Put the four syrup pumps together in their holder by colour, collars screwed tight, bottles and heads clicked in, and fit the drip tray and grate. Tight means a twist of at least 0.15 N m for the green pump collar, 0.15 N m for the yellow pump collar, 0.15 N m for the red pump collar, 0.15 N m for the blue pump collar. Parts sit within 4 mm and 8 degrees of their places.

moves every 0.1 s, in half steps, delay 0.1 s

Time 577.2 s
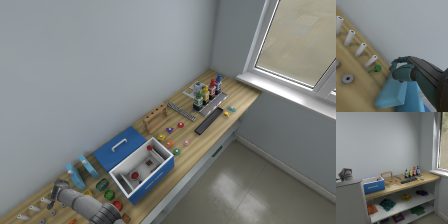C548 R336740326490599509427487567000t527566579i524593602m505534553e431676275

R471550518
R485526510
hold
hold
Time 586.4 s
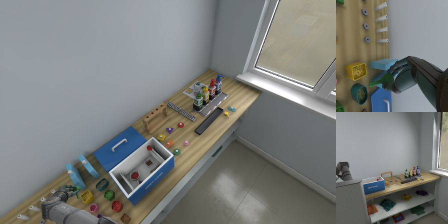C548 R365722318532582547410511541025t513520604i520558605m505559605e443654261

R618458558495492493500
R619458556488490498500
R618458558476488505500
R610456566466486512500
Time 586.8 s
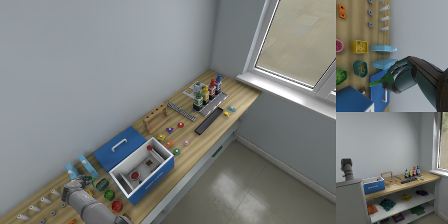C548 R386714328531583546408515535025t513520604i520558605m505559605e457647259

R590458574454484520500
R568462578447484530500e548520571
R551466579445484535500
R548468576447486534500
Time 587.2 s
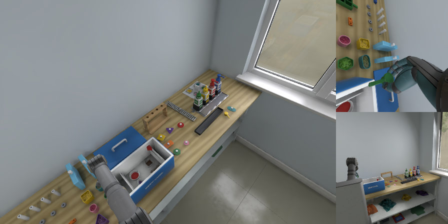C548 R400708339517596523403511523025t513520604i520558605m505559605e467646265

R548472556459490527500
R546480535473492517500
R535488516487496510500
hold
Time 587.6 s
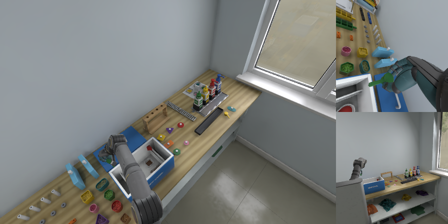C548 R408703348501600501401501515025t513520604i520558605m505559605e473653278

hold
hold
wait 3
R497500499
hold
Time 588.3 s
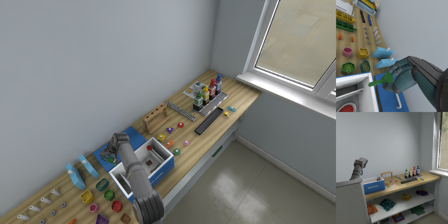C548 R409703348500600499401500515025t513520604i520558605m505559605e474653279

hold
hold
hold
B500497500
B500492500
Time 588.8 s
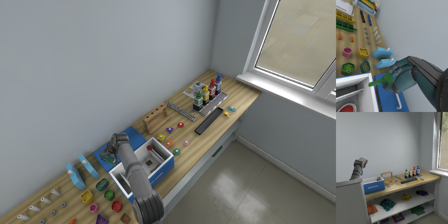C548 R409703348500600500401500515025t513520604i520558605m505559605e474653279

B500485500
B500479500
B500473501
B499467501
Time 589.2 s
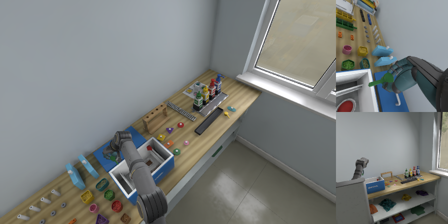C548 R413703352500600500401500515025t513520604i520558605m505559605e478653283

B499461500
B500456500
B500452501
B499447501
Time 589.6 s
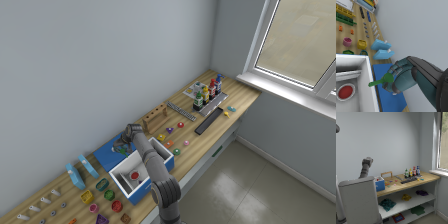C548 R425703362500600500401500515025t513520604i520558605m505559605e490653294

B499443501
B500439501
Rt500514497 B500435501
B499432500
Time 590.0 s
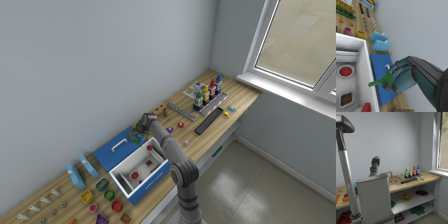C548 R442703379500600500401500515025t513520604i520558605m505559605e508653311

B499430500
B499429501
B499427501
B499426501
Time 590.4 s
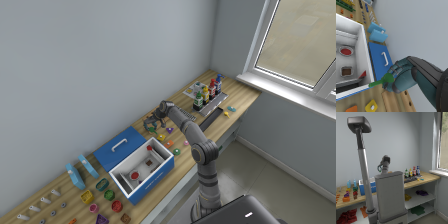C548 R464703399500600500401500515025t512520605i520558605m505559605e530653331

B500426501
B500426501
B499427501
B499428501
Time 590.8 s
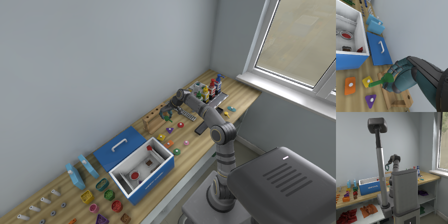C548 R487703421500600500401500514025t512520605i520558605m505559605e553653353

B499430501
B500432501
B500435501
B499439501
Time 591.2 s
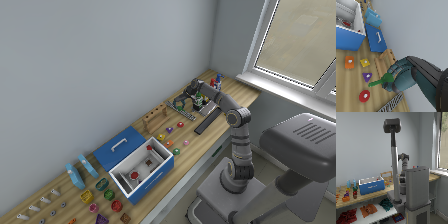C548 R509703442500600499401500514025t512520605i520558605m505559605e575653374

B499443500
B500446500
B500451501
B499456501
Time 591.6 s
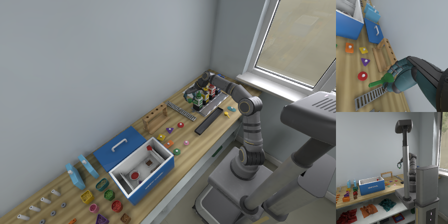C548 R527703459500600500401500514025t512520605i520558605m505559605e593653391

B499461500
B500466500
B500472501
B500478501
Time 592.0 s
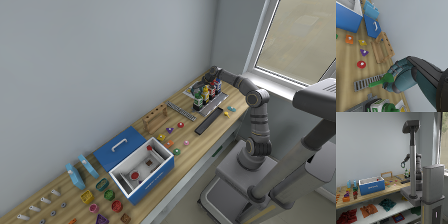C548 R540703471500600499401500514025t512520605i520558605m505559605e606653403

B500485500
B500491500
hold
hold
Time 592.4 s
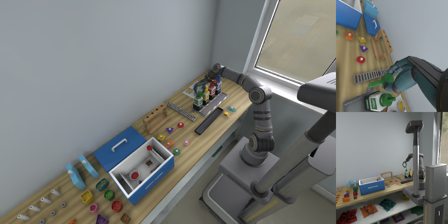C548 R545703476500600499401500514025t512520605i520558605m505559605e611653408

R499498503
R502490521
R505484545
R510500574
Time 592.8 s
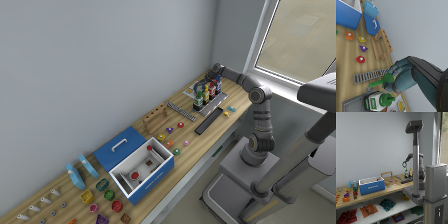C548 R545703476500600500401500514025t512520605i520558605m505559605e611654409

R512522590
R511538586
R508538568
R506526541
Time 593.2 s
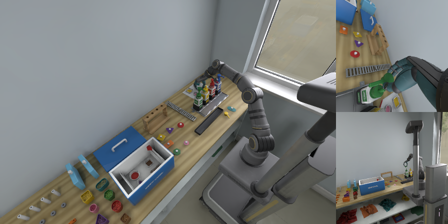C548 R547705490500600499401500513025t512520605i520558605m505559605e606665420

hold
hold
hold
hold
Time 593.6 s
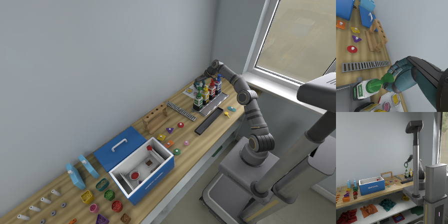C548 R547708495500600499401500514025t512520605i520558605m505559605e604672424

hold
hold
R503498501
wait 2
R500498500
Rt502514496m500492497
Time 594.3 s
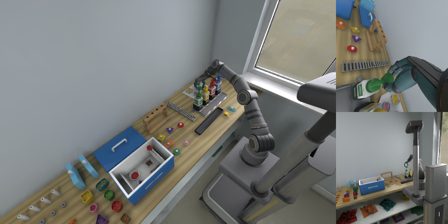C548 R548708495500600499401500514025t512520605i520558605m505559605e604672424

hold
R500500500500502500500
R500502500502508499500
R502506499502514499500
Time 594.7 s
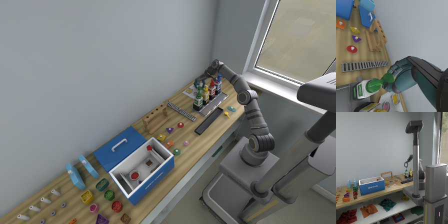C548 R547708495500600499401500514025t513520604i520558605m505559605e604672424

R501514497502512499500
R501522497
R500526500
R500522500
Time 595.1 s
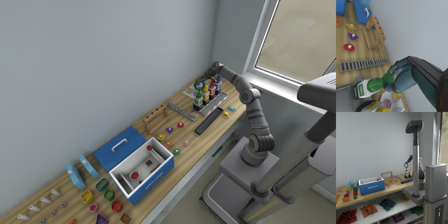C548 R548711495500600500402500520025t513520604i520558605m505559605e606668422

R500514500
hold
hold
hold
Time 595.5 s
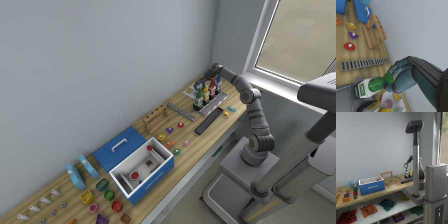C548 R548713495500600501402500520025t513520604i520557605m505558605e607668422

R500512500t501522493i498490497m500490496
R500520500t502530489i498485496m500486494
R500528500
R501532502
R501528502t503531488
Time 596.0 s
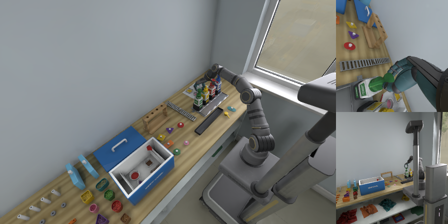C548 R548714495500600501402500520024t513520604i519556605m506558604e607668422

hold
R500516504
R500508504
R500506504
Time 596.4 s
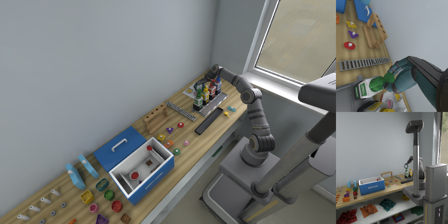C548 R548715495500600501402499521024t512521604i520556605m506558604e607667422

hold
R501508502
hold
hold
R501516502t504534485i498483494m499483494
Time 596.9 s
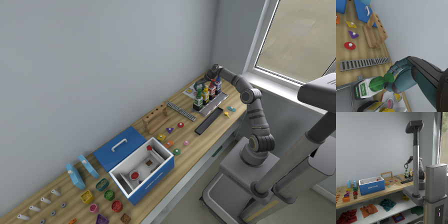C548 R548714495500600501402500520024t512521604i520557605m506558604e607668422

R499522503t505538482i498481493m499481493
R499528503t505539481
R499532503m498481492
R501532502t505539480
R499530503
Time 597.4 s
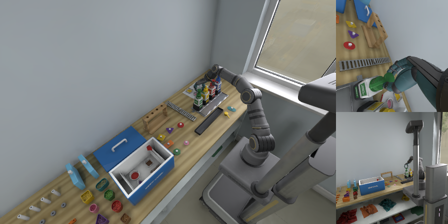C548 R548715495499600502402499521023t512521604i521556605m507558604e607668422

R499512503
R499502503
R499500503
hold
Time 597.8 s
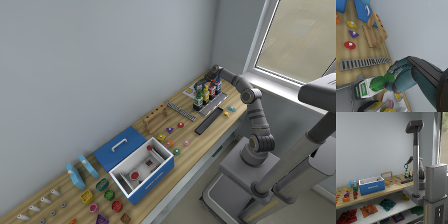C548 R548716495500600501402500520023t512521604i521556605m504558604e607668422

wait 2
R499504503t502521493i498490497m500490497
R499506503t500499500i500499500m500499500
R499504503i500501500m500501500
R501498502500502500500t500499500i500502500m500502500
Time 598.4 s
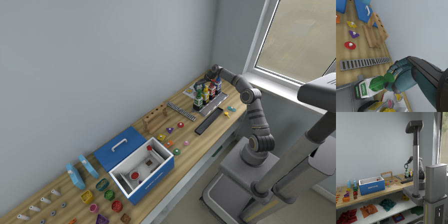C548 R548715495500600501402500520025t512520604i521556605m504558605e607668422

R503472501500506500500t500499500i500502500m500502500
R504446499500514500500t500499500i500503500m500503500
R510442492500532500500t500492500i499509500m500508500
R515458483500552500500t501493500i499507500m500507500
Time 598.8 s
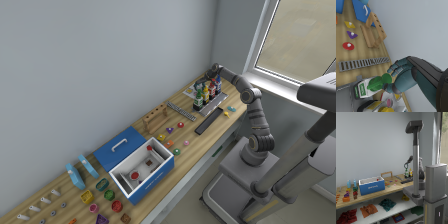C548 R548712495500600501403500524030t512518604i521559605m504561605e607666421

R523478478500566500500t501495500m501503500
R530490473500570500500t501499500
R535500469500570500500
R538506465500570500500
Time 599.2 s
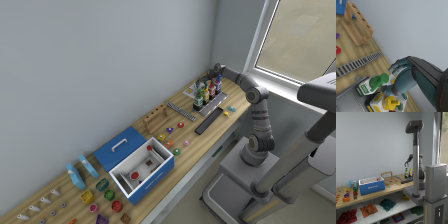C548 R551706492501600500417500556042t513512604i520566605m505567605e608654409

R543512461500570500500
R551520456500570500500
R566532445500568500500
R580544436500566500500
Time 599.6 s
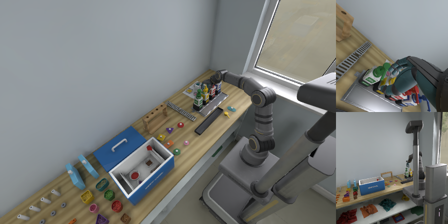C548 R559708485500600500448500585041t513512604i520566605m505566605e608646395

R591556431498562501500
R595566432498556501500
R598574439498550501500
R598578450499546498500
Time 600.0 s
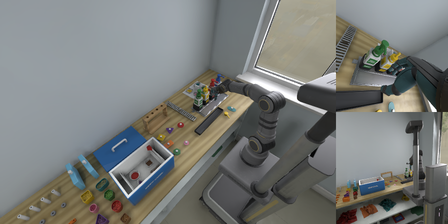C548 R574717473500600500484500599041t513512604i520566605m505566605e610641381

R597582472499544498500
R592586498499542498500
R582588532498540501500
R572586555498540501500
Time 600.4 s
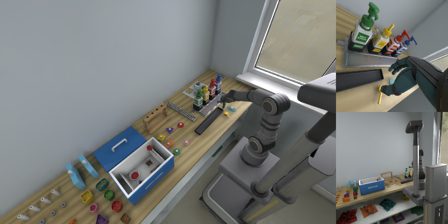C548 R591731467500600500511500599041t513512604i520566605m505566605e612641379

R561576549500540500500
R550562527502536499500
R532536509502524499500
hold
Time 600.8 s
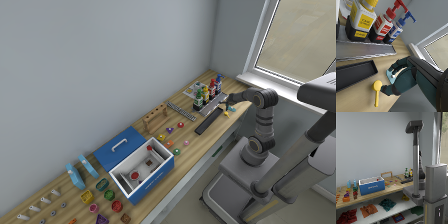C548 R602745474500600499534501594041t513512604i520566605m505566605e607645392

hold
hold
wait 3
R499502503
hold
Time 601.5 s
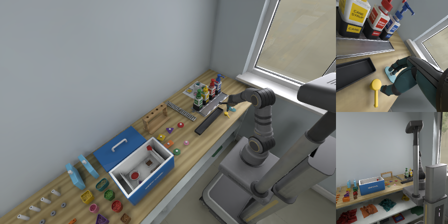C548 R604747474500600500539500592041t513512604i520566605m505566605e606646394

hold
hold
R496520495
R492538490e486510519
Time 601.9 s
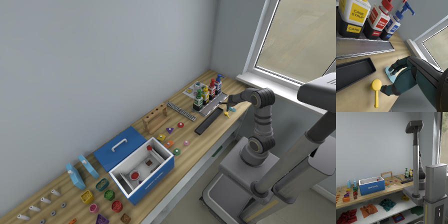C548 R604748475500600500539500592041t513512604i520566605m505566605e606646394

R491548488
R493546494
R497542497
R498536501
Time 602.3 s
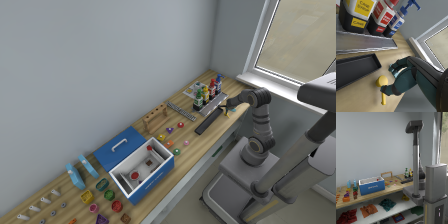C548 R603755473500600500539500592041t513512604i520566605m505566605e602648398

R500524500
hold
hold
hold
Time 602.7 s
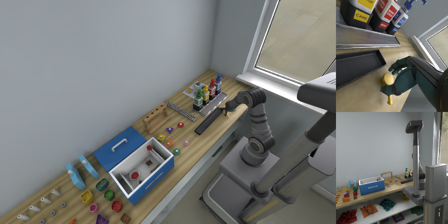C548 R603760473500600500539500592041t513512604i520566605m505566605e600650400

hold
Rt500505500i500495500m500496500
hold
Rt500505500i500495500m500496500
Rt500504500i500495500m500496500
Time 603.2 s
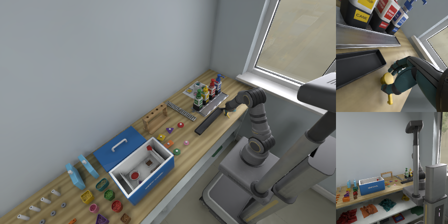C548 R603760473500600500539500592034t513516604i520562605m505563605e600650400

Rt500504500i500495500m500496500
Rt500504500i500495500m500496500
Rt500499500i499500500m500496500
Rt500502500i499499500m500500501
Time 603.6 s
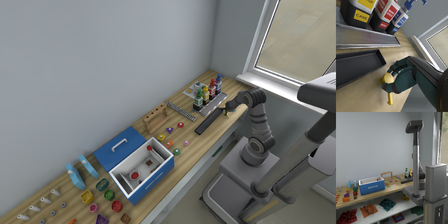C548 R603760473500600500539500592028t513518605i521558606m505559605e600650400

Rt500508498i499496499m500498499
Rt501514497i499494498m500497498
R497486503500498500500t501510498i500495499
R492458507500496500500t501510498i500494499m500496499
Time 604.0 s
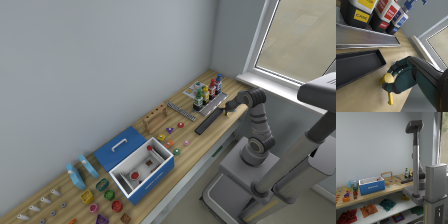C548 R603760473500600500539500592026t513520604i520558605m505559605e600650400

R480428521500490500500
R465410536500484500500i499494499m500495499
R449404551500480500500t501510498
R440404559500478500500t501511498
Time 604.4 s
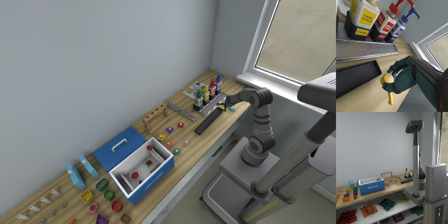C548 R599747477500600500533500595026t513520604i520557606m506559605e604647396

R435408563500478500500
R434410565500478500500
R432410566500478500500i499493498
R430412567500478500500t501512497
